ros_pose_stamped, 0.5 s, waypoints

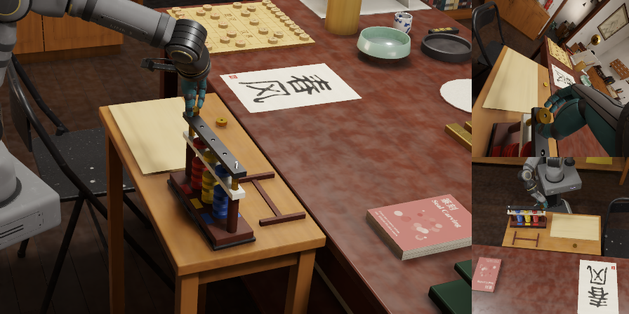R 439 -181 189, 0 -1 -100, 83 56 -1, 31, tips 12 18 104, 20 61 105, 5 61 105. Base. Camera -472 -1236 944, 60 60 -53, 74 -67 6
pose: {position: {x: 0.4389, y: -0.1808, z: 0.1892}, orientation: {x: 0.470, y: 0.882, z: -0.005, w: 0.001}}
gripper: {position: 0.0309}
thumb: {thumb_x: 0.0122, thumb_y: 0.0176, thumb_z: 0.1043}
index: {index_x: 0.0204, index_y: 0.0610, index_z: 0.1052}
middle: {middle_x: 0.0050, middle_y: 0.0612, middle_z: 0.1048}
base: {forward: 0.0000, left: 0.0000, turn_left: 0.000}

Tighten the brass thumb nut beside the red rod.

pose: {position: {x: 0.4385, y: -0.1811, z: 0.1869}, orientation: {x: 0.246, y: 0.969, z: 0.001, w: -0.001}}
gripper: {position: 0.0311}
thumb: {thumb_x: 0.0121, thumb_y: 0.0175, thumb_z: 0.1043}
index: {index_x: 0.0204, index_y: 0.0611, index_z: 0.1052}
middle: {middle_x: 0.0050, middle_y: 0.0614, middle_z: 0.1048}
base: {forward: 0.0000, left: 0.0002, turn_left: 0.000}
